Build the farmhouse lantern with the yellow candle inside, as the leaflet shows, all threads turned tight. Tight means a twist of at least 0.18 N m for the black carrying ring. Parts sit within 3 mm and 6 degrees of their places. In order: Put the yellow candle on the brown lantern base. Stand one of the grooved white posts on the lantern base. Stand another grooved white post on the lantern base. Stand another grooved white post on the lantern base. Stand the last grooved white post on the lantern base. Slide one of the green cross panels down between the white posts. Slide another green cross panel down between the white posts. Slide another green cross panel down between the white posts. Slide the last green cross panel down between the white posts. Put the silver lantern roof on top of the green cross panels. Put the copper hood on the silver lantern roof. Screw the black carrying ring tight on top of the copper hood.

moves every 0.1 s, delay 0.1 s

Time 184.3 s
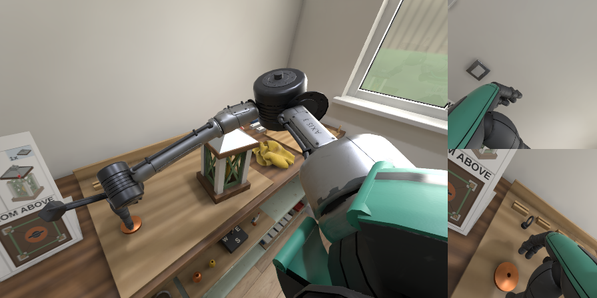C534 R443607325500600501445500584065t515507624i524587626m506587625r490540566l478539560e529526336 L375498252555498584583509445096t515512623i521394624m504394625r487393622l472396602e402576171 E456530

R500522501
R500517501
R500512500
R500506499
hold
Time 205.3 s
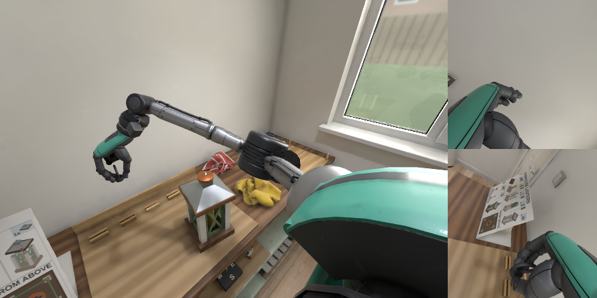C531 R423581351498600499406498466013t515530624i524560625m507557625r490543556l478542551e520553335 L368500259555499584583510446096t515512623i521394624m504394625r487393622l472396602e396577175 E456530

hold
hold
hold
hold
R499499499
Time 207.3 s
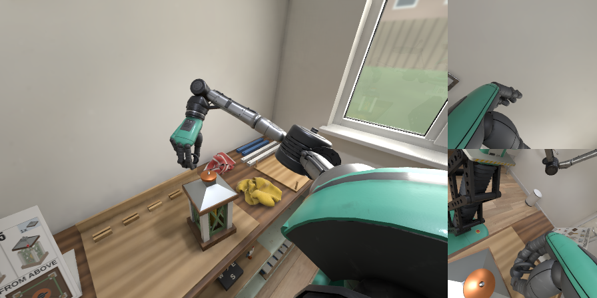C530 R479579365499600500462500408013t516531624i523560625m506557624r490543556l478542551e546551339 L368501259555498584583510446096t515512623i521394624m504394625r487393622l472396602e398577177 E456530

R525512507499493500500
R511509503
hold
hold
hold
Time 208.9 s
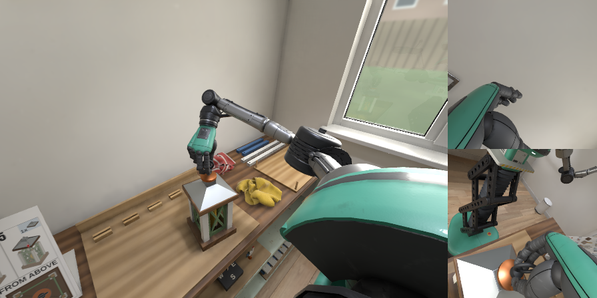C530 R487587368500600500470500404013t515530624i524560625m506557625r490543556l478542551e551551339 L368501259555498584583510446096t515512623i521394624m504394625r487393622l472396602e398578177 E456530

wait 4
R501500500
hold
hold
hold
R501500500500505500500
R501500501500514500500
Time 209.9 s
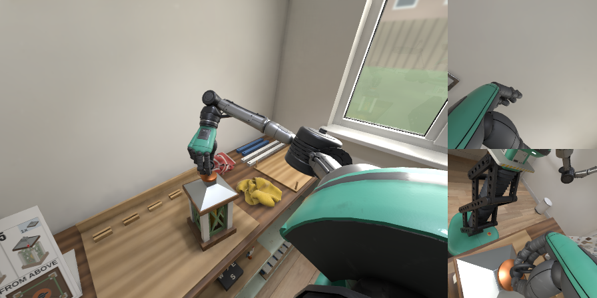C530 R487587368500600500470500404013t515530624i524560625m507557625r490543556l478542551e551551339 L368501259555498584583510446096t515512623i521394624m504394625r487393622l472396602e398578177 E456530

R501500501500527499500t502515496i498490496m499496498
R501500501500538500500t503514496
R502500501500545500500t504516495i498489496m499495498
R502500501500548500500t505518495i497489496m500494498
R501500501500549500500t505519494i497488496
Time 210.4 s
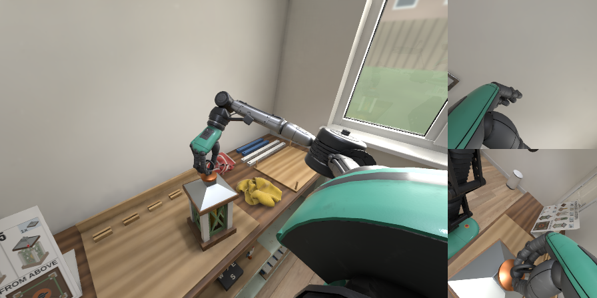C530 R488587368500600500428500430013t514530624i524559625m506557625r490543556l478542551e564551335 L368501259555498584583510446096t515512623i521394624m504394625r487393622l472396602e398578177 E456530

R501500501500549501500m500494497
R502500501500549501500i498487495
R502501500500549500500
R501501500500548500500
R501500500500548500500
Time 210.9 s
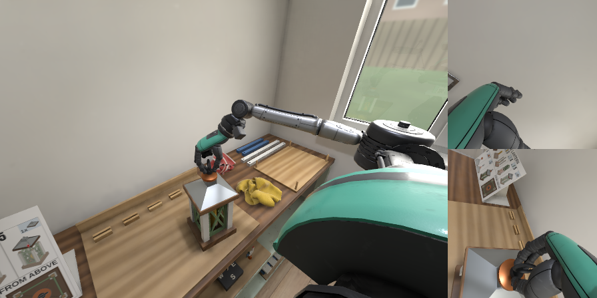C530 R488587369500600499400500509013t515531624i524560625m506557625r490543556l478542551e583541326 L368501259555498584583510446096t515512623i521394624m504394625r487393622l472396602e398578177 E456530

R501501499500548500500
R501501499501548500500
R501501500501549500500
R501500500500549500500
R501501499500549500500
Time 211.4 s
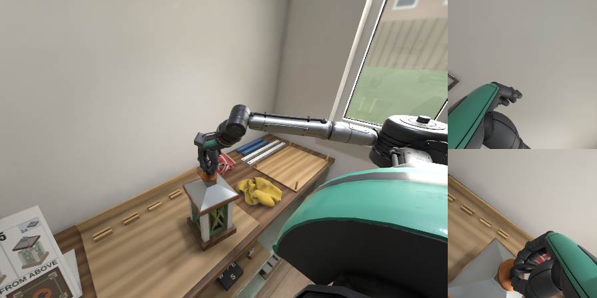C530 R489587369500600500440500580012t515531624i524560625m506557625r490543556l478542551e586539324 L368501259555498584583510446096t515512623i521394624m504394625r487393622l472396602e398578177 E456530

R501501499500549500500
R500500499500549499500
R500501499499549499500
R500501498499543499500
R499500498499534499500
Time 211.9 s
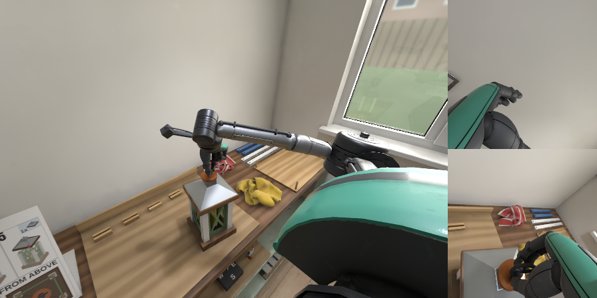C530 R489587368498600500521500598012t515531624i524559625m506557624r490543556l478542551e569552333 L368501259555498584583510446096t515512623i521394624m504394625r487393622l472396602e398578177 E456530

R500500499499522499500m500496499
R501500500500511499500
hold
hold
hold
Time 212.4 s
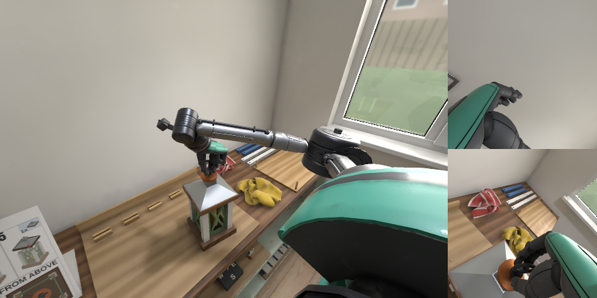C530 R489587368499600501553500585013t515531624i524560625m506557625r490543556l478542551e560551337 L368501259555498584583510446096t515512623i521394624m504394625r487393622l472396602e398578177 E456530

Rt502510498i499493498m500498499e501493501
R500500500499499500500t499500500i500499500m500499500
R500500499499496500500t500499500i500501500m500501500
R500500499500489500500t500499500i500502500m500502500
R500500500500472500500t500499500i500502500m500503500
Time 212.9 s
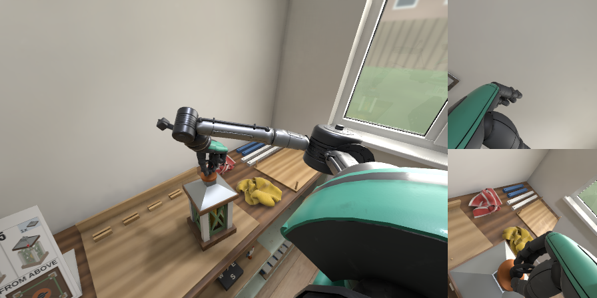C530 R489587368499600500551500586015t515529625i524560625m506557625r490543556l478542551e561549337 L368501259555498584583509446096t515512623i521394624m504394625r487393622l472396602e398578177 E456530

R500500500500456500500t500498500i500503500m500504500
R500499499501447499500t500496500i499505500m500509500r500500503l500498502
R500499499501444500500t500497500r500499503l501497503
R499498499501443500500t500499500m500505500r500498507l501498506
R499498500500444500500i500501500r500499504l500499504
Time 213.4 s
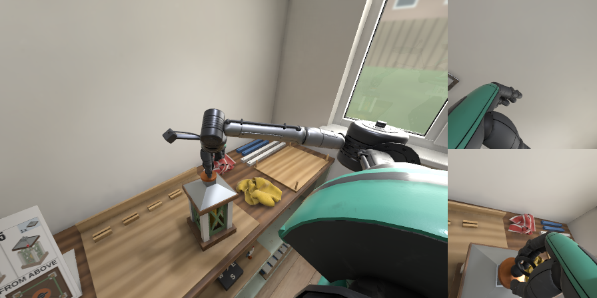C530 R488587367501600500481500598025t515525625i524566625m506566625r490542558l478540553e578543329 L368501259555498584583510446096t515512623i521394624m504394625r487393622l472396602e398578177 E456530

R499498500500447501500l500500503
R500498502500450501500r500500502l500500502
R500498502500451501500
R500499502500451501500r500500502l501500502
R499499501500450501500r500500502
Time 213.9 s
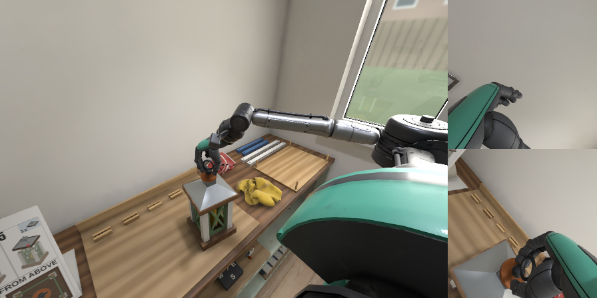C530 R488587367501600501410501544026t515526625i524567625m506567625r490541563l478539558e587538323 L368501259555498584583510446096t515512623i521394624m504394625r487393622l472396602e398578177 E456530

R499499501500448501500
R499499501500445500500l500500501e470512521
R499500500500444500500r500499501
R499499500500444500500
R499501499500444500500
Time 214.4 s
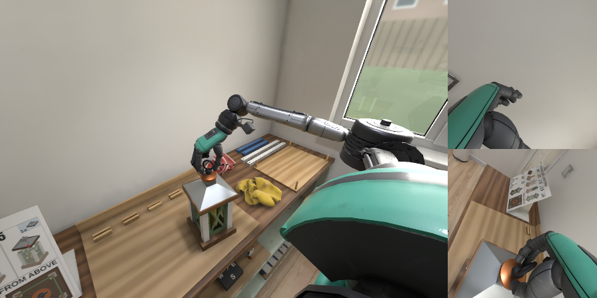C530 R488586368499600501411500455026t515526625i524567625m506567625r490541565l479539559e574544331 L368501259555498584583510446096t515512623i521394624m504394625r487393622l472396602e398578177 E456530

R499500499500449500500
R500499499501460499500
R500499499501474499500
hold
R501500500500497499500
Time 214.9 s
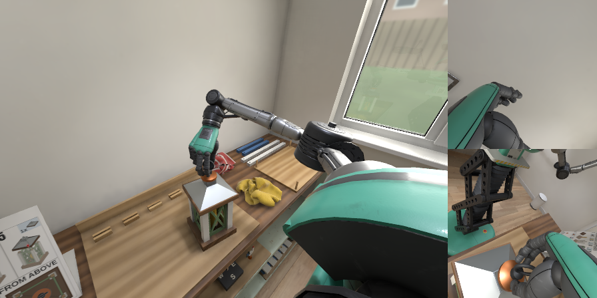C530 R488586367498600501467500406026t515526625i524567625m506567625r490540566l479539560e555548338 L368501259555498584583509446096t515512623i521394624m504394625r487393622l472396602e398577177 E456530

hold
hold
Rt500506500i500495500m500495500
hold
Rt500506500i500495500
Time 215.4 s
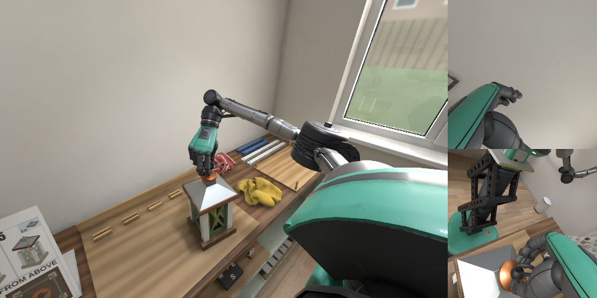C530 R488586368498600500470500405022t515528625i524565625m506565625r490540566l479539560e554548339 L368501259555498584583510446096t515512623i521394624m504394625r487393622l472396602e398578177 E456530

R501500500500501500500t500500499i500495500m500495500
Ri500495500m500495500
R500500499500502500500i500494500m500495500
R500500499500508500500t501503500i500499500m500500499
R500500500500517500500t501511498i499497499m500498499r500500499l500500499
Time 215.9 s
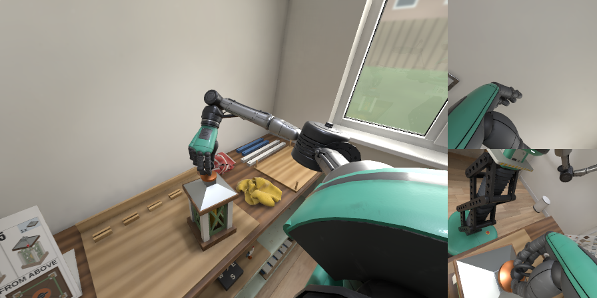C530 R488587367499600500467500405017t514527624i524558626m506559626r490540566l479539560e554548339 L368501259555498584583510446096t515512623i521394624m504394625r487393622l472396602e398578177 E456530

R500500501500530500500t502519495i499495497m500495497r500500497l501500497
R500500501499541500500t503522493i498491496m499491496
R501499501499548500500r500500497
R501499500499549500500i498490497m499489496r500500497l501500497
R500499500500549501500
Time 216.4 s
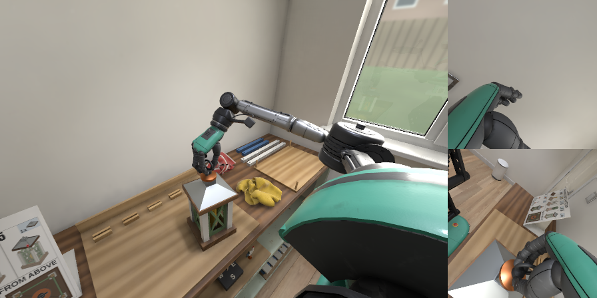C530 R488587368500600500418500443013t514531624i524559625m506560625r490540563l479539557e568547334 L368501259555498584583510446096t515512623i521394624m504394625r487393622l472396602e398578177 E456530

R500499500500549501500m500490496r500500497
R500500501500549500500r500500497l500500498
R500500501500548500500
R500500500500548500500
R500500500500549500500r500501498l500501498
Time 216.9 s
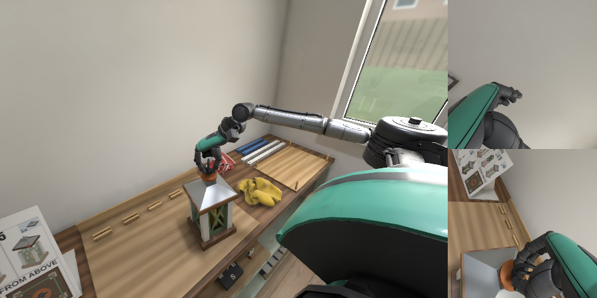C530 R488587368500600500403500524013t514531624i524559625m506559625r490540559l479539553e584540325 L368501259555498584583510446096t515512623i521394624m504394625r487393622l472396602e398578177 E456530

R500500500500549500500
R500500501500549500500
R500500501500549500500i498490496r499501499l500501499
R500500501500549500500e476511519
R500499501500550500500
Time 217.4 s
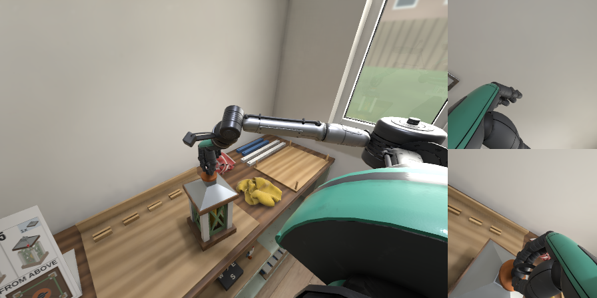C530 R488587368499600500462500593013t514531624i524558625m506559625r490541556l478541551e582541327 L368501259555498584583510446096t515512623i521394624m504394625r487393622l472396602e398578177 E456530

R501499501500550499500r500502499l500501500
R501500500500549499500
R500499500500547499500
R500499500500539499500
R500499499499528499500e473504509
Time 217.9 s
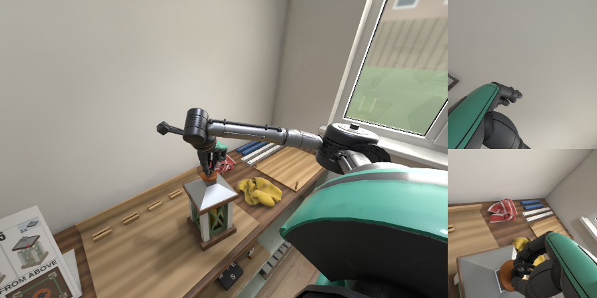C530 R488587368499600501535500594013t514531624i524558625m506559625r490543556l478542551e566547335 L368501259555498584583509446096t515512623i521394624m504394625r487393622l472396602e398577177 E456530

R501499499499515499500
hold
R501500499500501499500
hold
R500499500
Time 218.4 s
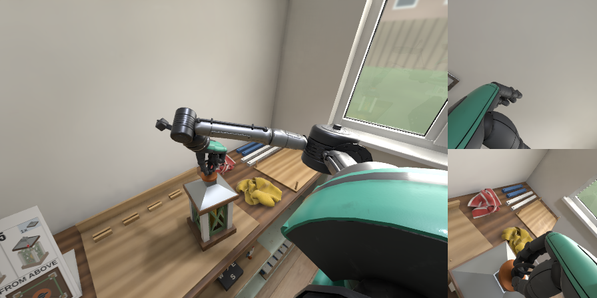C530 R488587368501600501553499585013t514531624i524558625m506559625r490543556l478542551e559549337 L368501259555498584583510446096t515512623i521394624m504394625r487393622l472396602e398578177 E456530

hold
hold
Rt504520494
Rt502510497i499495498m500495498
Rt499500500i500499500m500499500
R500500500500497500500t500499500i500501500m500501500
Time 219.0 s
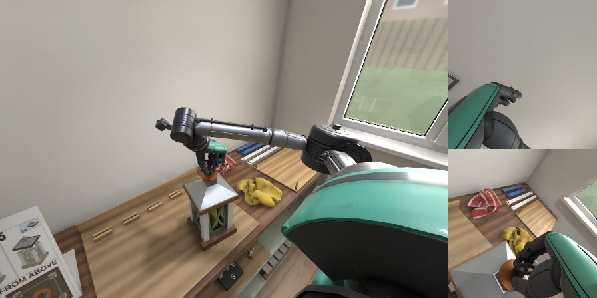C530 R488587368501600500552499585013t515530624i525559625m506559625r490543556l478542551e559549337 L368501259555498584583510446096t515512623i521394624m504394625r487393622l472396602e398578177 E456530

R500500499500494500500t500499500i500502500m500502500
R500500499500482500500t500499500i500503500m500503500
R500500500500464500500t500498500i500503500m500503500
R501499500500451500500t500495500i499507500m500506500r500499504l501498502
R502499498500446500500t500496500l501497503
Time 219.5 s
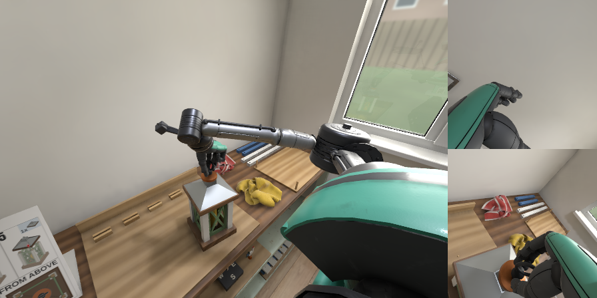C530 R488587368501600500528499596019t514527625i525562625m506562625r490543556l478542551e566547335 L368501259555498584583509446096t515512623i521394624m504394625r487393622l472396602e399578177 E456530

R501499498500446500500t501499500i499504500r500498507l500499504
R500500499500445501500t501502500l500499503
R500499500500446501500r500500504
R500499500500448501500r500500502l500500502
R500499500500450501500r500500502
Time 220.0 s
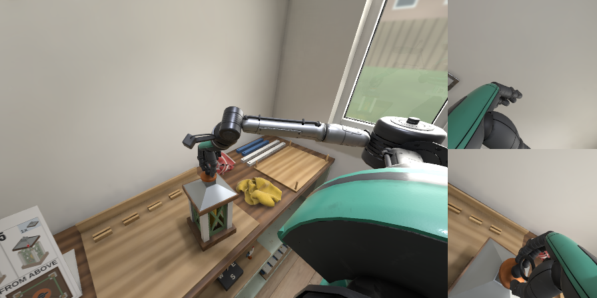C530 R488587368501600501439500579026t515526625i524567625m506567625r490541563l478539556e585539324 L368501259555498584583510446096t515512623i521394624m504394625r487393622l472396602e398578177 E456530

R500499501500451501500l501500502
R500499502500451501500r500500502l501500502
R499499501499449501500
R499499501499446501500l500500502
R499499501500445500500e464512524
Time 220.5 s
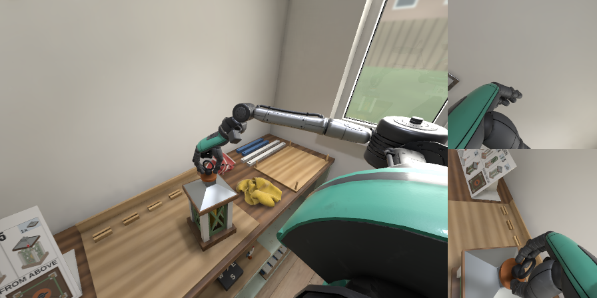C530 R488587368500600501400500504026t515526625i524567625m506567625r490541566l479539558e583540325 L368501259555498584583510446096t515512623i521394624m504394625r487393622l472396602e398578177 E456530

R499500500500445500500
R499499499501445500500
R499500498500448500500
R499500499500458499500
R500500500500471499500
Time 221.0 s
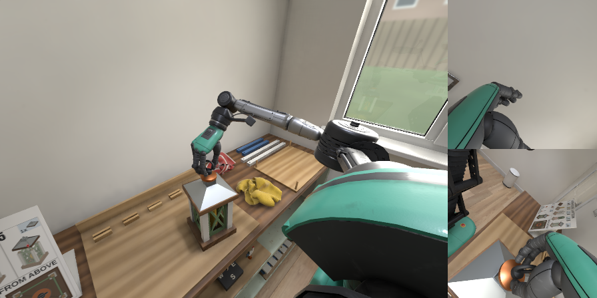C530 R488587368498600500445499416026t515526625i524567625m506567625r490541566l479539560e559547337 L368501259555498584583509446096t515512623i521394624m504394625r487393622l472396602e398578177 E456530

R501500500501485499500
hold
hold
hold
Rt500504500i500497500m500496500
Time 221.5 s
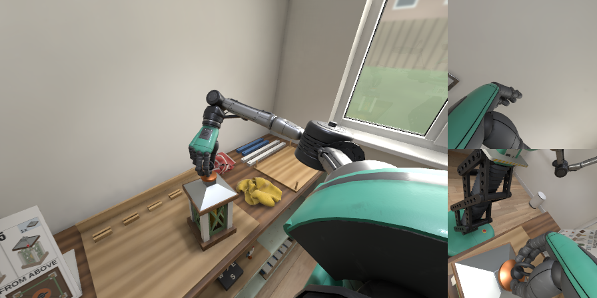C530 R488587368498600500462500407026t515526625i524567625m506567625r490541566l479539560e556547338 L368501259555498584583510446096t515512623i521394624m504394625r487393622l472396602e398578177 E456530

Rt500506500i500495500m500495500
Ri500495500m500495500
Rt500500499i500495500m500495500
R500500500500501500500t500499500i500495500m500495500
R500500500500502500500i500495500m500499500
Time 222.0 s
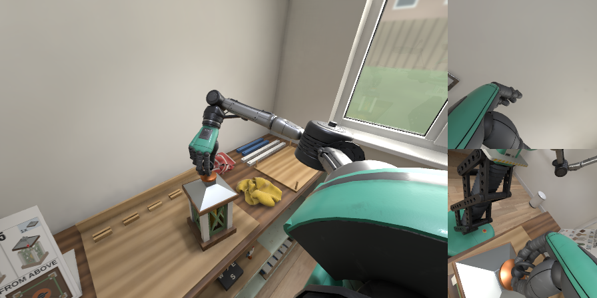C530 R488587368499600500462500408017t515530625i524562626m506562626r490541566l479539560e556547338 L368501259555498584583509446096t515512623i521394624m504394625r487393622l472396602e398578177 E456530

R500499500500509500500t500504499i500499499m500498499
R500500500499517500500t501513496i499497498m500496497r500500498l500500498
R500500500499530500500t501516495i499495498m500493497r500500497l501500497
R501499500500540500500t502514496i499494498e537492488
R501499500500546500500t502514496i498493498m499492497r500500497l501501497
